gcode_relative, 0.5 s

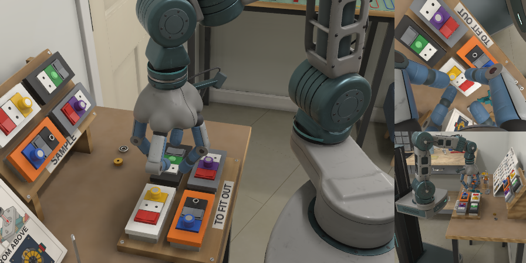R 362 123 987, 1 0 -100, -30 95 0, 48, tips 0 -33 129, 24 0 158, 0 34 127, -22 0 157. Base. Camera 37 584 1453, 41 -70 -58, -86 -51 0

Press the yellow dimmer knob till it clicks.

G91 G1 X-35.8 Y-12.8 Z32.5 A0.0 B0.0 C0.0 S47.7
